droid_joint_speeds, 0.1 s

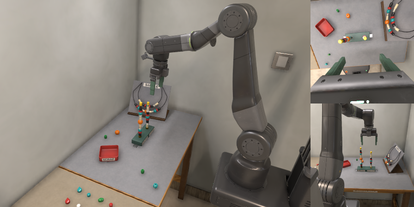R joints 13 29 77 1 71 -14, 544 -176 293, 6 0 -100, 0 -100 0, 99. Torso joints 443. Base. Camera 162 775 748, 33 -82 -47, -91 -40 5

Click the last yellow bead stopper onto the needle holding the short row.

[-0.15, -0.38, 0.24, -0.07, 0.28, 0.17, 0.00, 0.000, 0.000, 0.000, 0.00]
